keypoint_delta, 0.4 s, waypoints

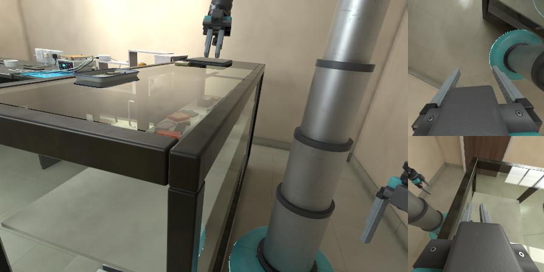R 24 23 647, -10 60 -79, -99 2 14, 17. L 368 332 301, -12 99 -12, -29 8 95, 78. Camera 1048, 3 38 92, 100 -8 0

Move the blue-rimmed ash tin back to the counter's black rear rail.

R371509512449518519452501526 L500500500
